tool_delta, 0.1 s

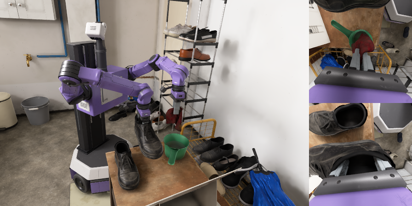R -31 564 874, 0 100 6, -36 -6 93, 74. L 147 479 910, 0 100 -6, -18 6 98, 11. Base. Camera 1277, 3 43 90, 100 -6 0

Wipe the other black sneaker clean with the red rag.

R505499465489496500520 L540509440510502489496 B500500500
